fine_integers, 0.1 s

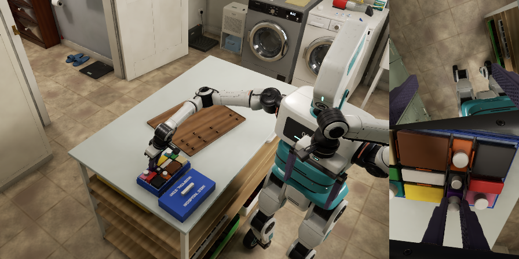R 490 -540 92, 6 -31 -95, 99 17 0, 21. L 412 156 483, 0 0 -100, 0 -100 0, 128. Base. Camera 1081 378 1259, -51 -55 -66, -74 67 1
48957,-53965,9211,18585,22024,-2949,2088,41187,15589,48299,31410,17,5,12800,0,0,0

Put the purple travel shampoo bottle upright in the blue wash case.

48957,-53965,8611,18582,22019,-2942,0,41192,15591,48296,31410,17,4,12800,3,0,0
